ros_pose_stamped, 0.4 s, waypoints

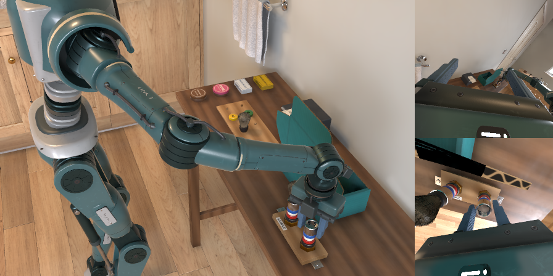R 435 -587 83, 0 2 -100, 48 -88 -2, 39. L 388 209 520, 65 -76 -7, -73 -64 23, 110. Base. Camera -71 -1198 962, 29 72 -63, 93 -38 -1
right_pose: {position: {x: 0.4346, y: -0.5872, z: 0.0832}, orientation: {x: -0.969, y: -0.247, z: 0.000, w: 0.010}}
right_gripper: {position: 0.0391}
left_pose: {position: {x: 0.3875, y: 0.2087, z: 0.5199}, orientation: {x: 0.696, y: -0.226, z: 0.581, w: 0.357}}
left_gripper: {position: 0.1100}
base: {forward: 0.0000, left: 0.0000, turn_left: 0.000}

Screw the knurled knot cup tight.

right_pose: {position: {x: 0.4345, y: -0.5871, z: 0.0832}, orientation: {x: -0.987, y: -0.162, z: 0.000, w: 0.010}}
right_gripper: {position: 0.0001}
left_pose: {position: {x: 0.3876, y: 0.2086, z: 0.5210}, orientation: {x: 0.696, y: -0.226, z: 0.581, w: 0.357}}
base: {forward: -0.0005, left: 0.0004, turn_left: 0.000}
